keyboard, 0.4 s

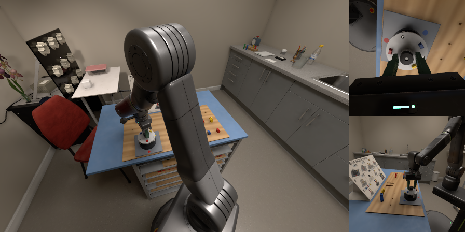R -164 568 464, 1 100 -1, -54 1 84, 38. Base. Head 31 43. Camera 675, 0 68 73, 100 0 0

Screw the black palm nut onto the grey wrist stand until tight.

> x38
